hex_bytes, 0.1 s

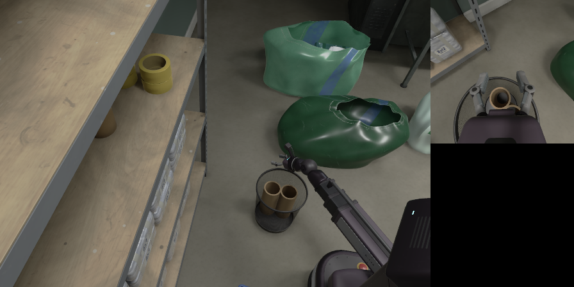R 319 1319 981, -56 55 62, 74 0 67, 49. Camera 1743, 1 77 63, 100 -2 0

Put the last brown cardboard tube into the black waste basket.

86D8007B78008008004E7
